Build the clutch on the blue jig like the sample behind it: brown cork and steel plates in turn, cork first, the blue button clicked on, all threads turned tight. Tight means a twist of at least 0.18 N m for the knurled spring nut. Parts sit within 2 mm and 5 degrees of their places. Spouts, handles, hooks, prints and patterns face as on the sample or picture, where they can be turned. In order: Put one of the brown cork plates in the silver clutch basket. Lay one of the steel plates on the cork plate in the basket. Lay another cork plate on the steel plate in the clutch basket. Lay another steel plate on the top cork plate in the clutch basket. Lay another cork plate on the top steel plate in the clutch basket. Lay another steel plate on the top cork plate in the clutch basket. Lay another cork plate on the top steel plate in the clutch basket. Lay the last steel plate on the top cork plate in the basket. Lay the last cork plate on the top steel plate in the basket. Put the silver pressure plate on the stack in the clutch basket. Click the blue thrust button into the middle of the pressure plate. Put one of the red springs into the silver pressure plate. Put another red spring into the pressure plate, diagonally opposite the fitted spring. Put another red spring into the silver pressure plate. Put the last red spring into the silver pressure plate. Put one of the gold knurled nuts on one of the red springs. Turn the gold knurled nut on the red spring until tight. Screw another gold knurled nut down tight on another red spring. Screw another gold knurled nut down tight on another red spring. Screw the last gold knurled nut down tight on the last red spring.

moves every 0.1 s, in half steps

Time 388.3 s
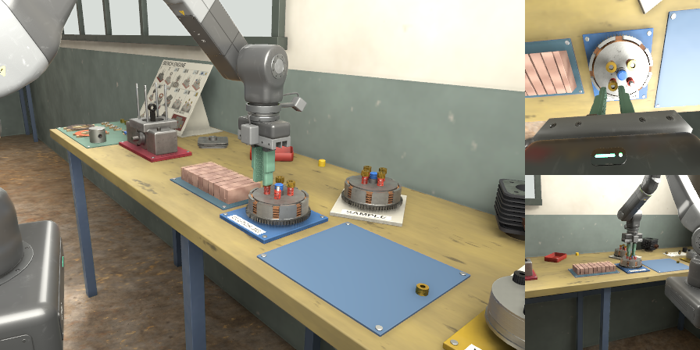C518 R504570451501600500563500422021e454441415

R509500500
R521500510
R516498510
hold
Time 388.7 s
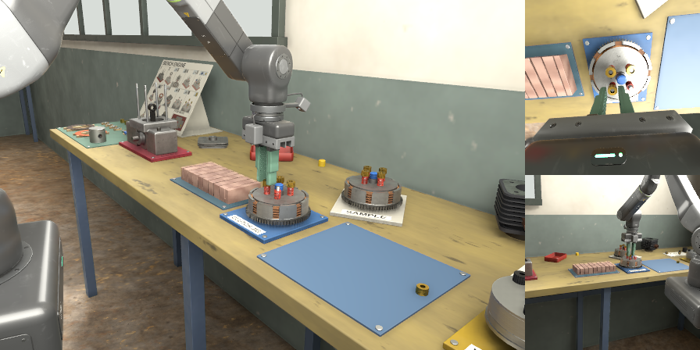C518 R506570452500600500563500422020e456442416

hold
R499498498500500500480
hold
hold
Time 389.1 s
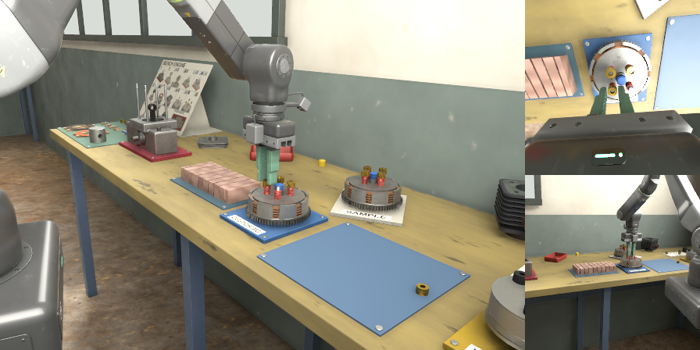C518 R507570452500600500563500422020e456442416

hold
hold
hold
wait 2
R499500498500544500500
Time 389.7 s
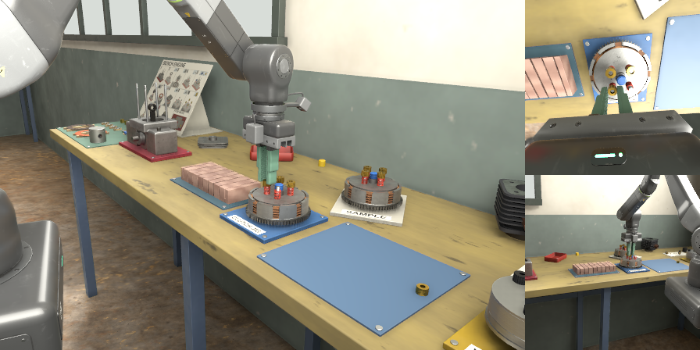C518 R507570452500600500560500420017e456442416

R499500498500586500500
R499500498500600500500
R499498498500602500500
R499498498500604500500
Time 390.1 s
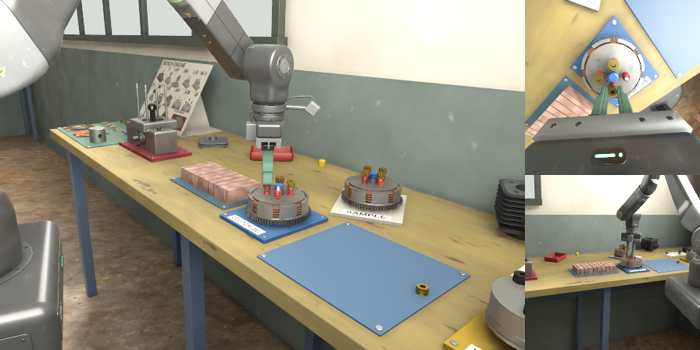C518 R507570452500600500491500400017e456443416

R499498498499604498500
R499500498500604500500
R499500498500604500500
R499498498500604500500
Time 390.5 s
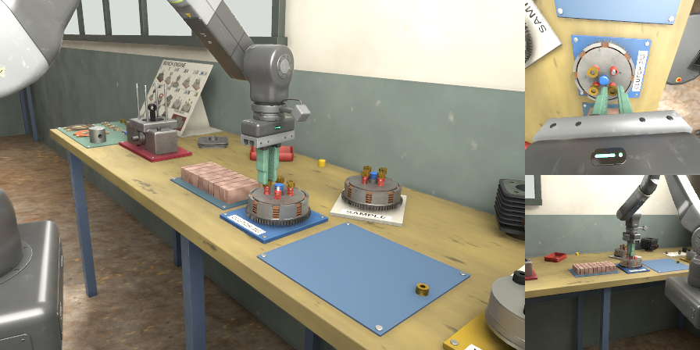C518 R507570452500600500431500428017e456443416

R499498498500604500500
R499498498502604499500
R498498496499596498500
R498498496499562498500
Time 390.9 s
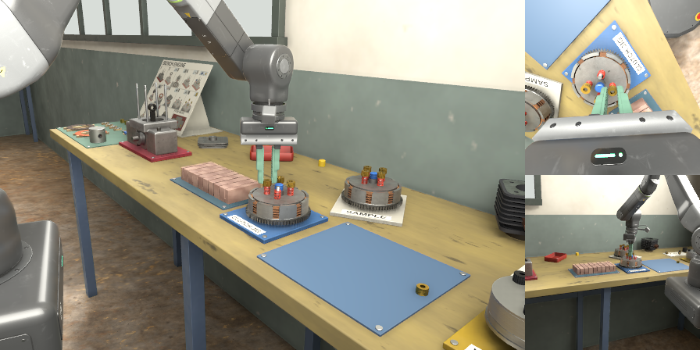C518 R507570452500600500400500498017e456443416

R499498498500524500500
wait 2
R499498498500502500510
R499498498500502500507
hold
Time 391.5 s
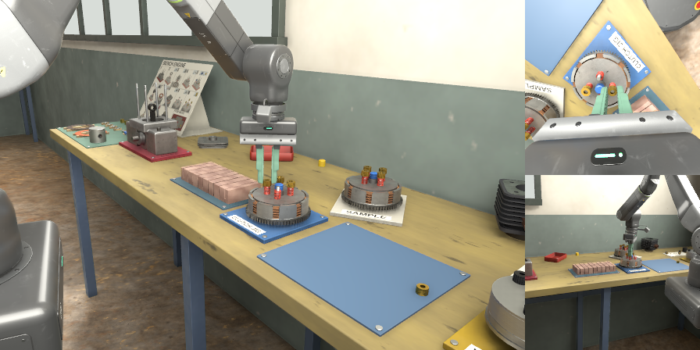C518 R507570452500600500400500503020e456443416

hold
hold
hold
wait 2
R500482496500498500500
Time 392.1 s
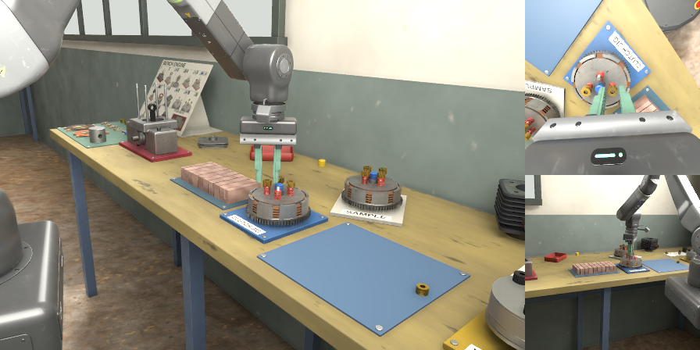C518 R507570452500600499400500503023e456443416

R504466491500494500507
R518470473500484500500
R533488454500472500500
R542502445500466500500
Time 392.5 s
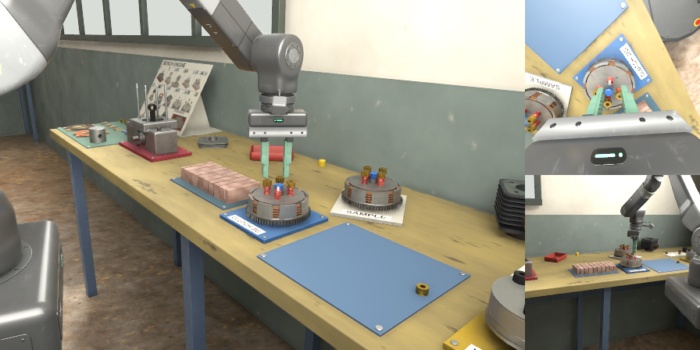C518 R512565446500600499401500488030e457440412

R542506445500464500500
R542508445500464500500
R541510443500464500500
R543510443500464500500
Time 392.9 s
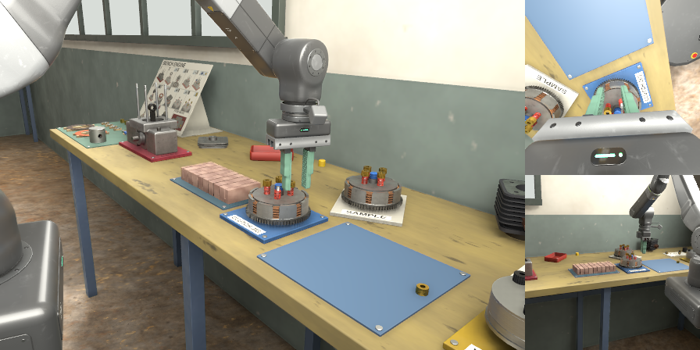C518 R521568434500600500408500462030e463441407

R542510445500464500500
R542510445500464500500
R542510445500464500500
R542508445500464500500
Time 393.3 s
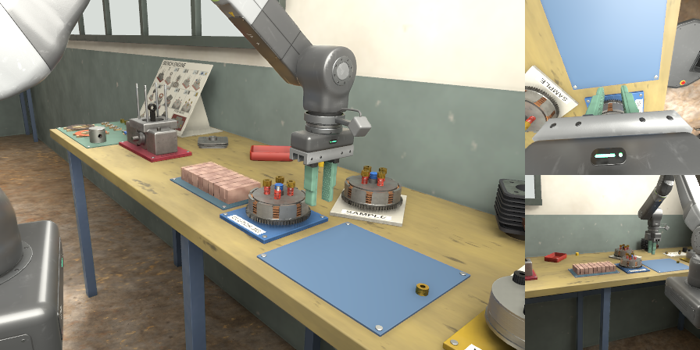C518 R531570423500600500421500439030e471443402

R542508445500462500500
R542510445499462498500
R542510445499464498500
R542510445500464500500
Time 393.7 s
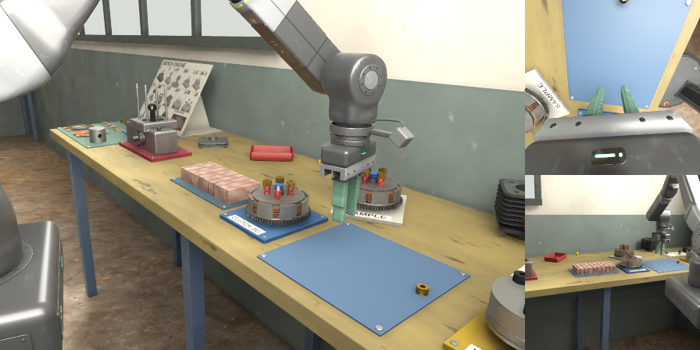C518 R540572411500600500441500419030e477446397

R542508445500464500500
R542508445500464500500
R542510445500464500500
R542510445499464498500
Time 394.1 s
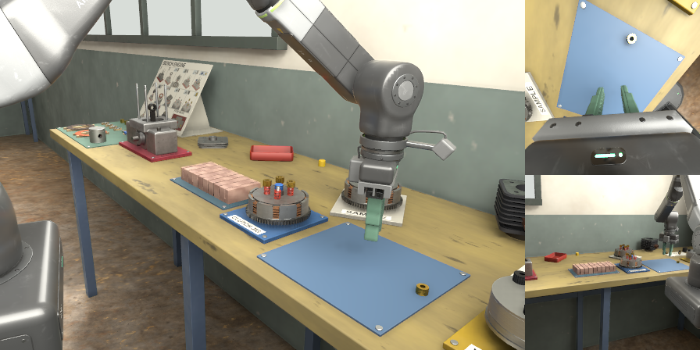C518 R550575399500600500465500406030e484450391

R540510446499464498500
R540510446500464500500
R543510447500464500500
R543512447500464500500
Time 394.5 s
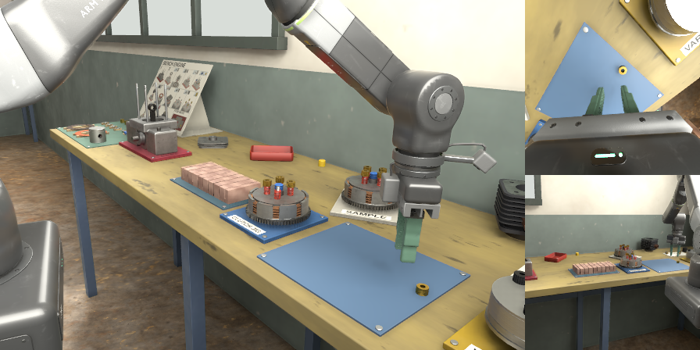C518 R560577388500600500492500400030e491455385

R538514452500468500500
R523524466499478498500
R510532484499490498500
R503522496
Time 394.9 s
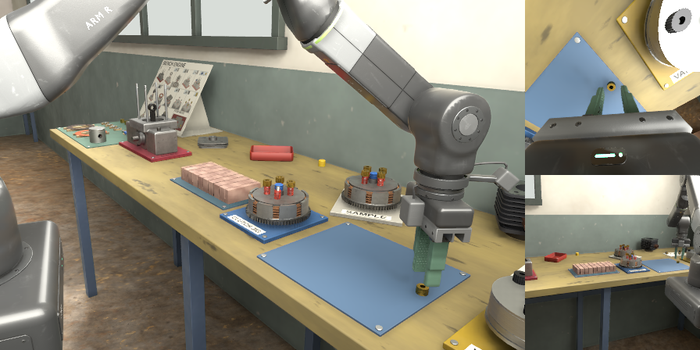C518 R564583382500600500505500400030e496460381

hold
hold
hold
R498498501500498500500
hold
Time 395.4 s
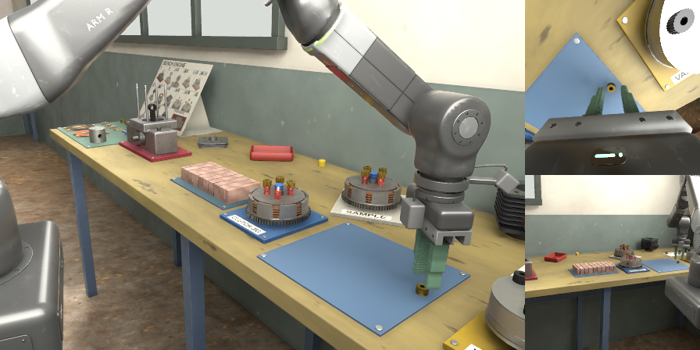C518 R565583382500600500506500400030e497461381

hold
hold
hold
R496500502
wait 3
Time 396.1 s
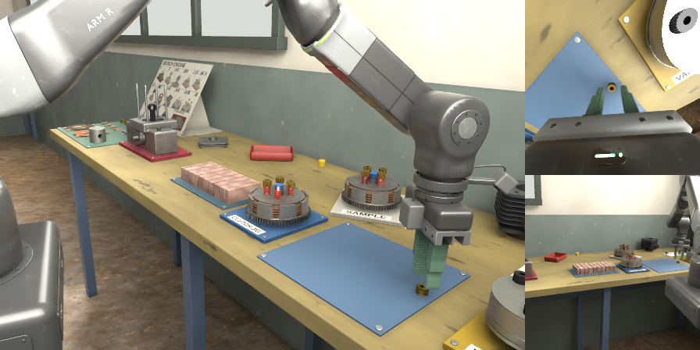C518 R564583382500600500506500400030e497461381

R496508502
R495518503
R496524502
R497520504
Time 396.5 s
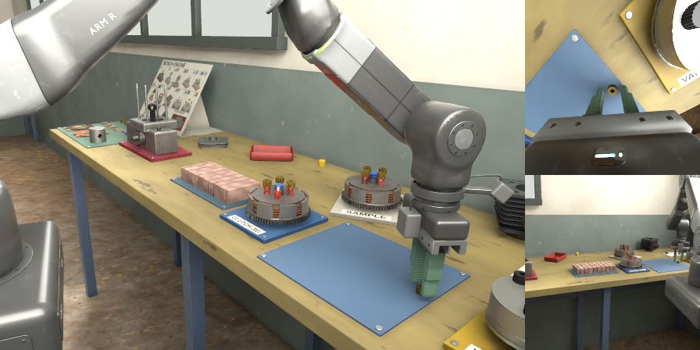C518 R564588382500600500506500400030e498463382

R496512502
R498504501
hold
hold
R497498499500502500470
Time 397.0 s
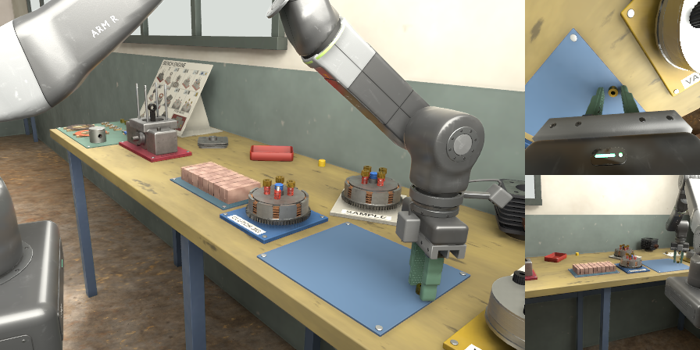C518 R564589382500600500506500400030e498464382

hold
hold
hold
hold
hold
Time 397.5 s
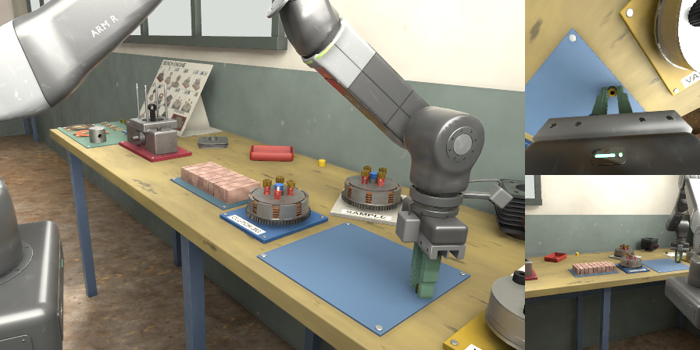C518 R564589382500600500505500400016e498464382

R496480502502498499500
R494462505502496499500
R483456520500486500500
R469460536498472501500
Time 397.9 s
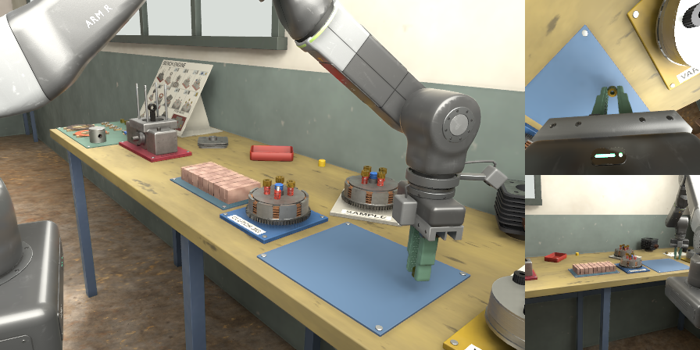C518 R561582385500600500513500401016e495460383

R463470546500466500500
R459480548500464500500
R459486548500464500500
R459486548500464500500
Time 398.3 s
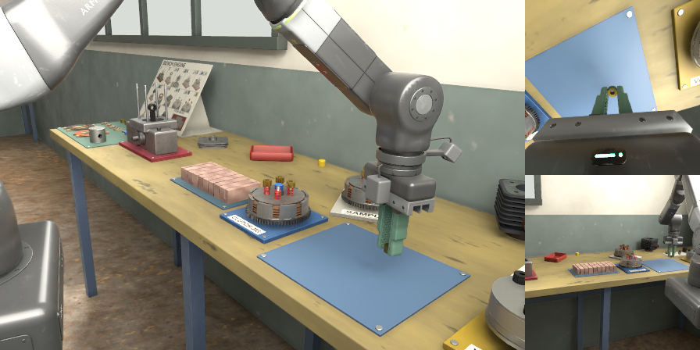C518 R553578395500600500539500408016e489454388

R459484548500464500500
R459484548500464500500
R460484549500464500500
R459486548501464502500
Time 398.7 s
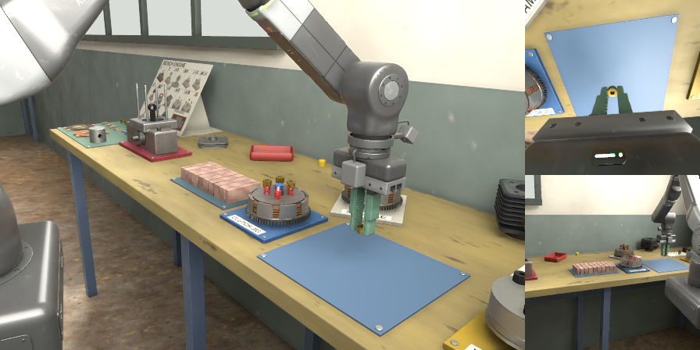C518 R544575406500600500563500422016e482449393

R461486547501464502500
R461484547500464500500
R459484548500464500500
R459486548500464500500
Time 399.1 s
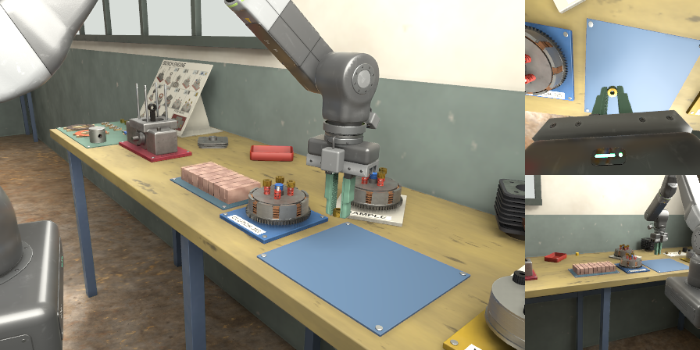C518 R537572415500600500579500439016e476446398

R459486548502464499500
R459486548503464501500
R461484547501464502500
R461484547500464500500
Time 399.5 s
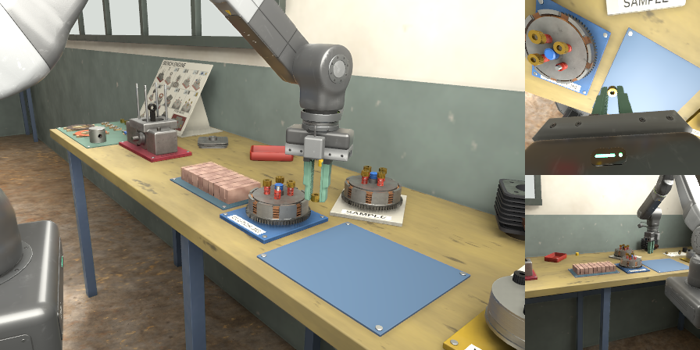C518 R527569427500600500594500466016e469443402

R461486547500464500500
R459486548500464500500
R458484546500464500500
R460484545500464500500
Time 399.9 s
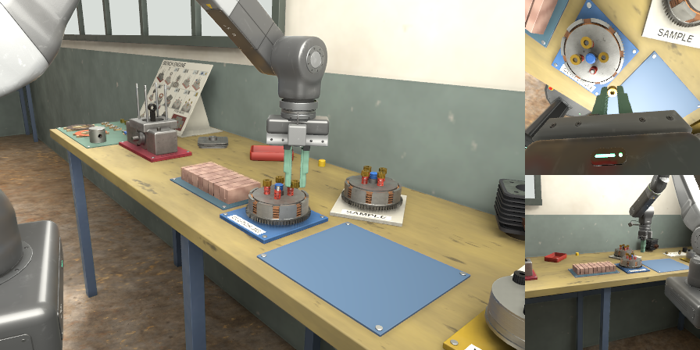C518 R520566436500600500599500489016e463440406

R463486546500466500500
R464488543503468501500
R472504530503476501500
R485518514500486500500
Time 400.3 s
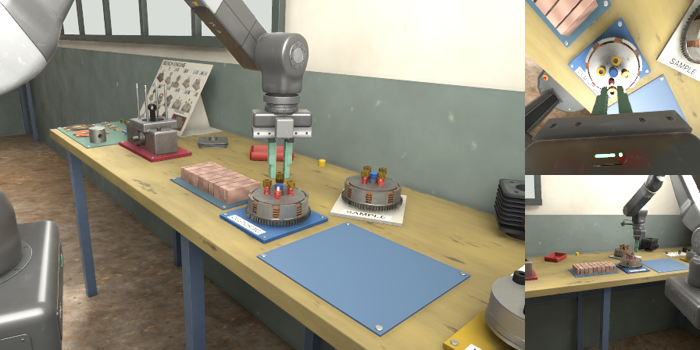C518 R512566445500600500599500514016e458440410

R494516505
R498506501
hold
hold
hold
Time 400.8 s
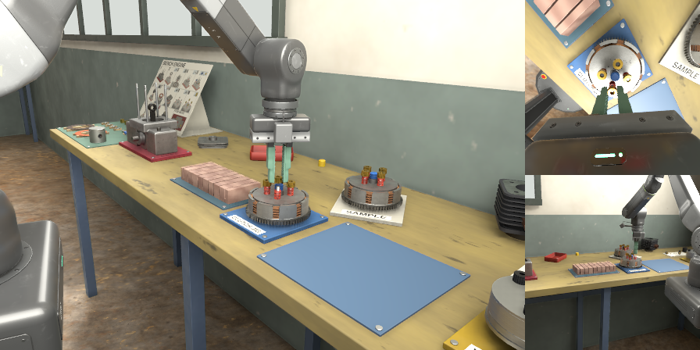C518 R512567446500600500599500515016e458441411

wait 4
R500498496
hold
hold
hold
R498504496
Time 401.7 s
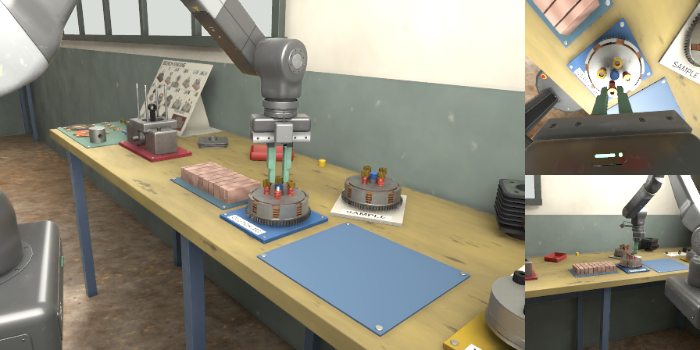C518 R512567445500600500599500515016e459441411

R500510496
R500512496
R499510498500506500500
R499506498500538500500
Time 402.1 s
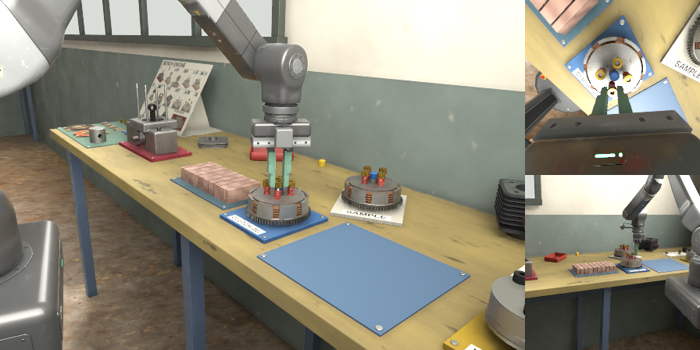C518 R512570445500600500599500513017e460442412

R499502498500574500500
R499498498502590499500
R501498497502594499500
R501498497500594500500
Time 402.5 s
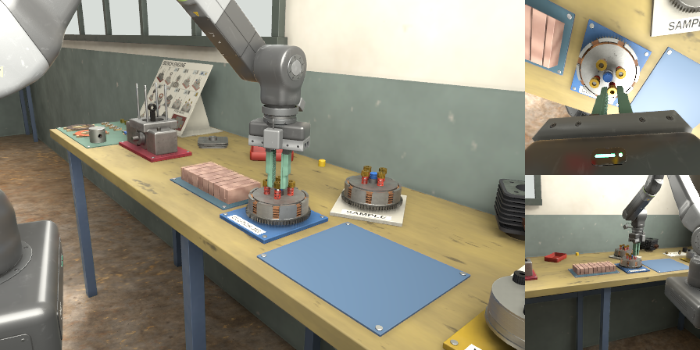C518 R512570445500600500589500454016e460442412

R503500496499586498510
R503500496499554498504
R503498496500520500500
hold
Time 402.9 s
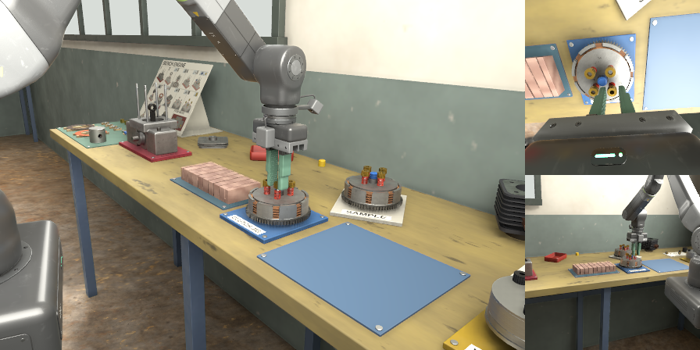C518 R512570445500600500562500422026e460442412

hold
hold
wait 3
R502498495
R506498495
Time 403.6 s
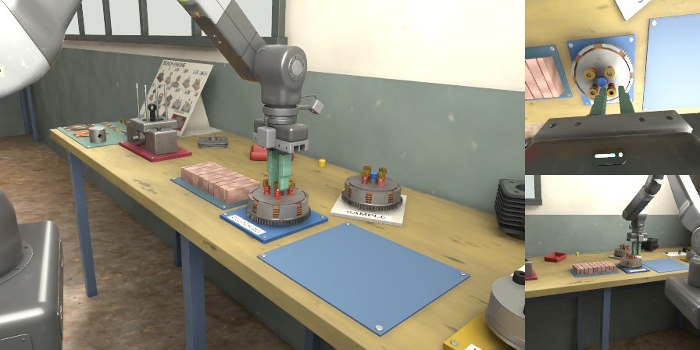C518 R512570445500600500562500422021e460442412

R516498501
R524498512
R515498517
R495498512
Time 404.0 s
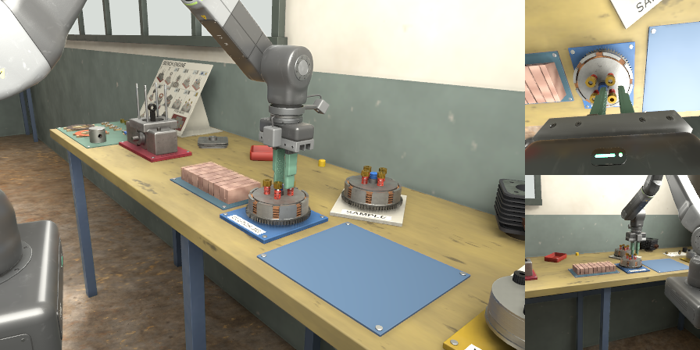C518 R515570447499600500562500422020e461444414

R467498492
R453496470
R468496467
R498496479
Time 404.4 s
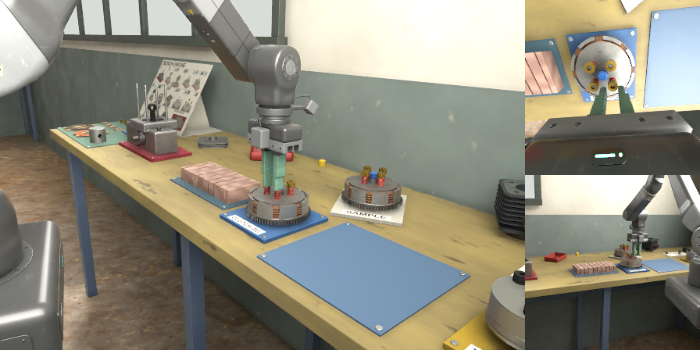C518 R509570443500600500562500422020e458441412

R529500503
R542500526
R531500531
R503500519
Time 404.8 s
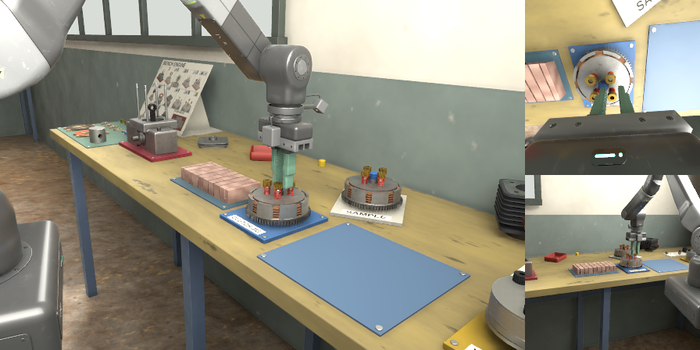C518 R515570447499600500562500422020e461444414

R469498491
R453496470
R466496468
R498498479
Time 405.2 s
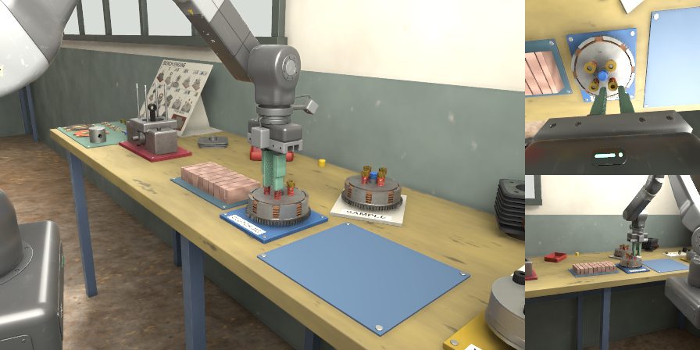C518 R509570443500600500562500422020e458441412

R530500503
R542500526
R531500531
R503498519
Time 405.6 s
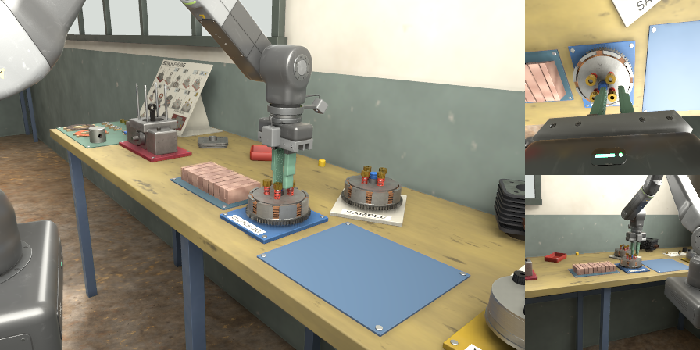C518 R515570447499600500563500422020e461444414

R469498491
R453496470
R465496466
R496498479
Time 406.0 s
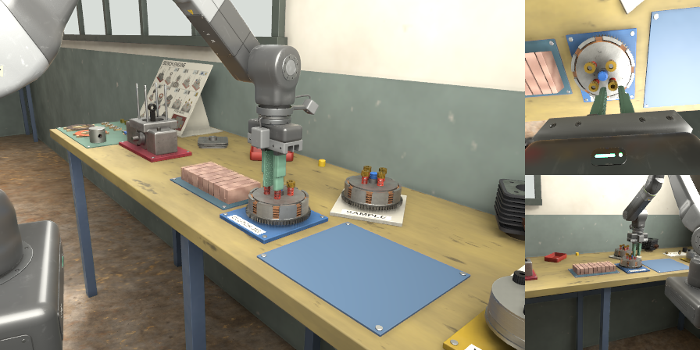C518 R509570443500600500562500422020e458441412

R529500503
R545500527
R531500531
R500500518
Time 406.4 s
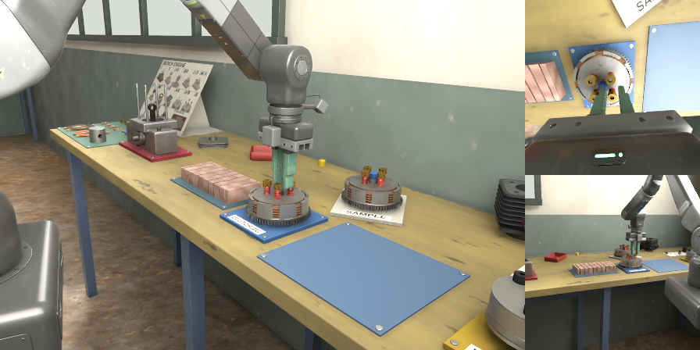C518 R515570447499600500563500422020e461444414

R469498491
R455496469
R466496468
R496496479
